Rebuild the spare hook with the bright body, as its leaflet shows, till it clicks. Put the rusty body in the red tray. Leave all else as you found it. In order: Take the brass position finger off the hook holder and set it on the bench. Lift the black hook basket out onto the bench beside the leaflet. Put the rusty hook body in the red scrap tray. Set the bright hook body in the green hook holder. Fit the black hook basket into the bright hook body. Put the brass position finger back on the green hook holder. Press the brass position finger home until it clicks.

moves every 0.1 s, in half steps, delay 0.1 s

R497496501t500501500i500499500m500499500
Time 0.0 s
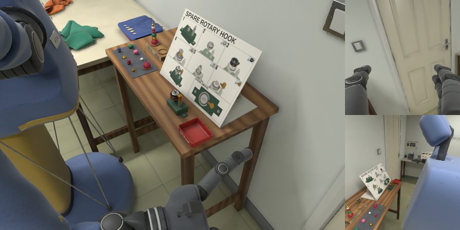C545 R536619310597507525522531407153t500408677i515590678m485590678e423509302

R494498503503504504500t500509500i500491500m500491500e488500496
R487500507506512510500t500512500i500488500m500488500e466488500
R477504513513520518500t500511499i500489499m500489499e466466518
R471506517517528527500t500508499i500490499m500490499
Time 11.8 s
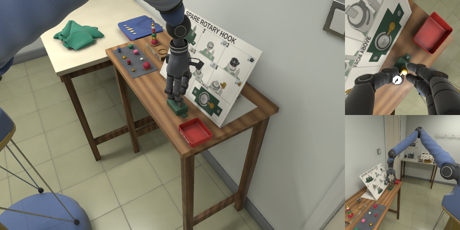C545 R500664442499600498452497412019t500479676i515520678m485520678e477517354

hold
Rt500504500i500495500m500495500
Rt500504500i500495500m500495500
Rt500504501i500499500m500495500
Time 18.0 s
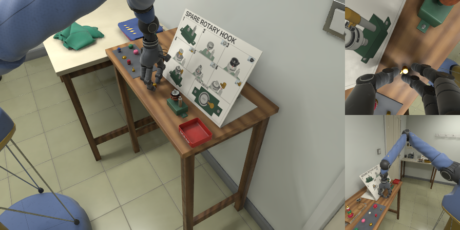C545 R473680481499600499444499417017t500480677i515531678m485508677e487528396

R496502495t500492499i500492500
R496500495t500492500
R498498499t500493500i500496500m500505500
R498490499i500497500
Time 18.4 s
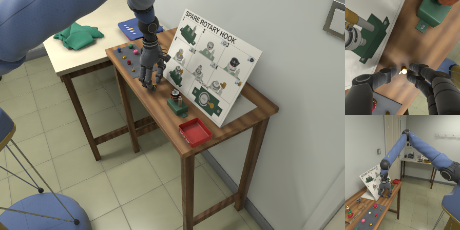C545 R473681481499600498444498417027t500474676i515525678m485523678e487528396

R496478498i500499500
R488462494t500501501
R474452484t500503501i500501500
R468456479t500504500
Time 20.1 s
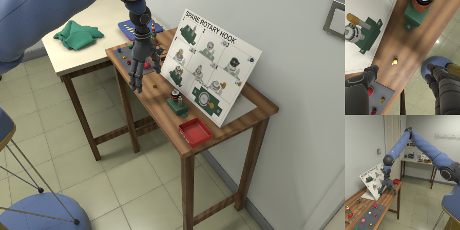C545 R467670477498600498444497417137t500419680i515579682m485578682e485522389

hold
Rt500499499i500500499m500500499
R500496496t500508500i500491500m500491500
R504494493t500512500i500488500m500488500
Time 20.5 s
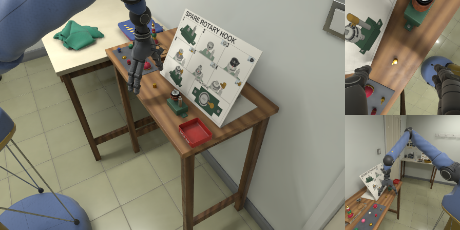C545 R467670477498600498444497417153t500409677i515590678m485590678e485522389

R508488489t500512500i500489500m500488500
R514484482t500509500i500490500m500489500
R520480474t500506500i500489500m500489500
R527478469t500505500i500489500m500489500
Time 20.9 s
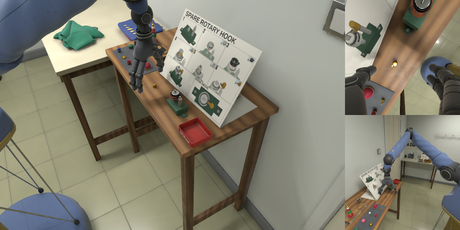C545 R469669474498600498444497417129t500423677i515575679m485574678e485522385

R533474463t500506500i500489500m500489500
R535474459t500507500i500489500m500489500
R534478461t500508500i500489500m500489500
R532484465t500508500i500489500m500489500
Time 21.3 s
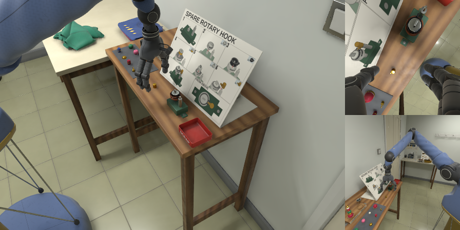C545 R477664467498600499444498417108t500431677i515561678m485560678e484522374

R527488469498506499500t500509499i500489499m500488498
R523490474498514499500t500509500i500489495m500488493
R520492474498520499500t500509500i500488489m500488487
R521494473499522497500t500509500i500487483m500488484
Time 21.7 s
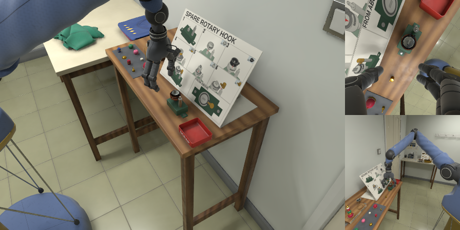C545 R483662461498600498440497420083t500441677i515547677m485545676e483523366

R523496474499522497500t500509498i500489487m500489489
R523498474500522500500t500511490i500490493m500490495
R523500474500520500500t500512486i500491499m500492499
R521500473500520500500t500512485i500494500
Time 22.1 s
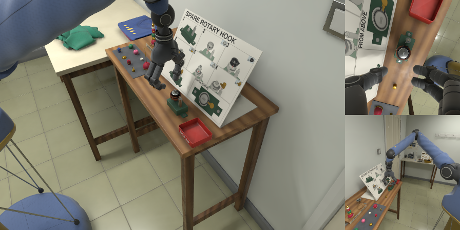C545 R489662456498600499428498430055t500454674i515532661m485530660e482524360

R521500473500520500500t500511491i500496500
R520500474498520499500t500508496e498502486
R517500480499518497500t500506499e498500490
R512498486499512497500t500505500
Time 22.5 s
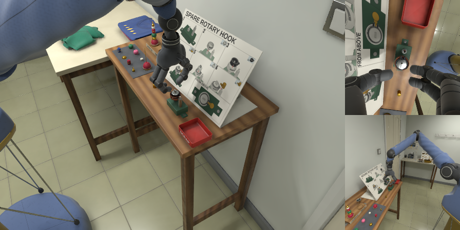C545 R494662450497600499419497442034t500469659i515525660m485525660e482525355

R505498491500506500500t500500499i500498499m500497499
Rt500502500i500500499m500499500
hold
Ri500501500m500501500
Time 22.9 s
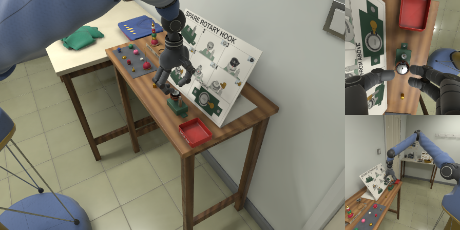C545 R496663449498600499415498447030t500472658i515524660m485524660e481525353

hold
R499504497
R499514497
R499520497500498500500
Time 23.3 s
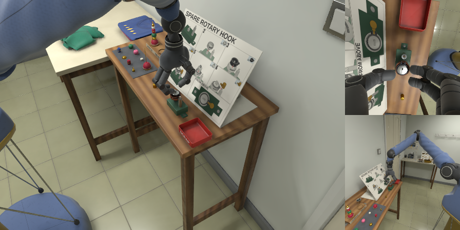C545 R496664448498600499415498447029t500473659i515525660m485525660e481525353

R498520499
R498516499
R498514499
R496508498
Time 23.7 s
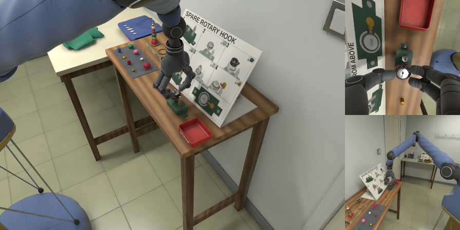C545 R496668448498600499416497446029t500473659i515525660m485525660e483528354

R496502500
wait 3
R498496499
R498494499
hold
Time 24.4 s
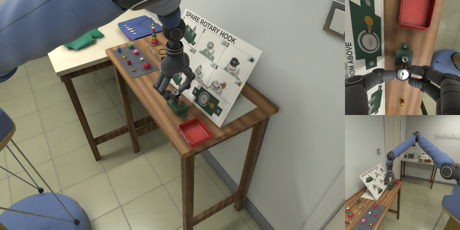C545 R496669448498600499416497446029t500474659i515525660m485525660e484529355

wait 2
Rt500505500i500496500m500495500
hold
Ri500495500m500495500
Rt500499500i500496501m500500499
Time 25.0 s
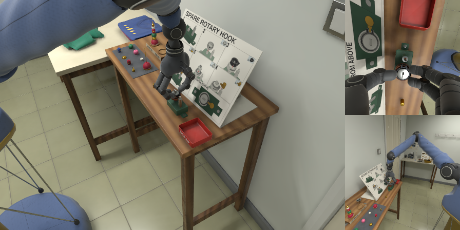C545 R496669448498600499416497446024t500476659i515522660m485523660e484529355

Rt500501499i500499500m500498499
Rt500502498i500499499
hold
Rt500503499m500497500
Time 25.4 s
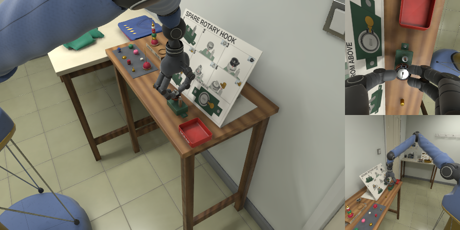C545 R496669448498600499416497446024t500476659i515521660m485522660e484529354

Rm500497499
Ri500498499
hold
R496492498
R496482498
R495470502
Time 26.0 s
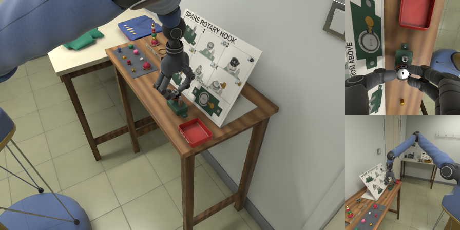C545 R496668448498600499416497446023t500476659i515521660m485522661e484528354

R490460506
R471462521
R444478543
R426500560500502500500e521514554
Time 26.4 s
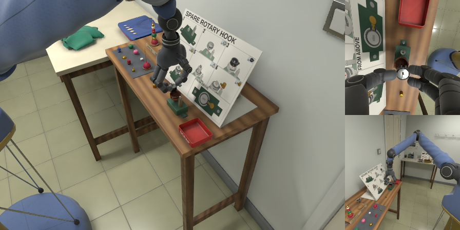C545 R492662451498600499416498446023t500476659i515521660m485522661e482525354

R417518568e529524565
R431538554500502500500e537548558
R457566531e540564544
R481572510t500503498
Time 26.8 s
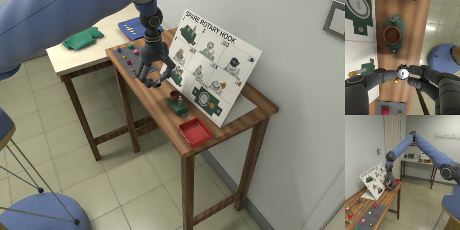C545 R477668463499600498415498447023t500476659i515521660m485522661e487529367

R493556501
R496530500
Ri500497499m500496499
R498498499
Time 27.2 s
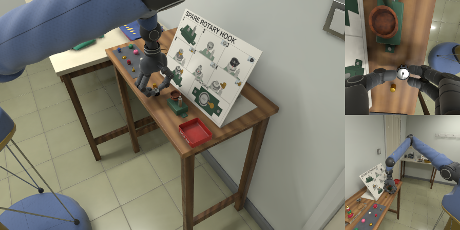C545 R476679464498600498415497447023t500476659i515521660m485522661e491537372

hold
Rt500502499i500498499m500498499
hold
R498498499
R498504499
